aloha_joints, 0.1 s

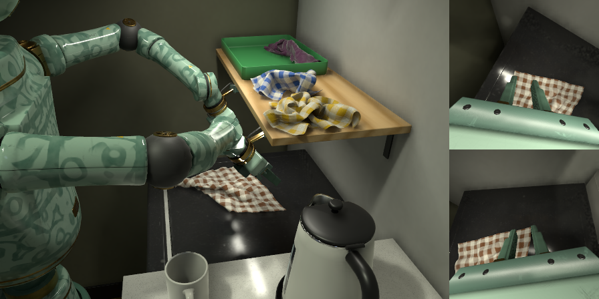R joints 87 2 -105 64 -149 61 56, 645 38 122, 66 13 -74, 19 -98 0, 29. L joints 103 40 -120 91 83 -64 -85, 600 268 134, 46 11 -88, 24 -97 1, 30. Torso joints 386. Base. Camera 348 -768 679, 18 86 -48, 98 -21 -1
[1.794, 0.693, -2.098, 1.585, 1.444, -1.112, -1.483, 0.27, 1.514, 0.026, -1.839, 1.115, -2.606, 1.068, 0.986, 0.27, 0.386, 0.000, 0.000, 0.000]

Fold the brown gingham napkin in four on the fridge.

[1.786, 0.697, -2.086, 1.590, 1.437, -1.121, -1.476, 0.27, 1.510, 0.030, -1.830, 1.120, -2.616, 1.075, 0.981, 0.27, 0.383, 0.000, 0.000, 0.000]
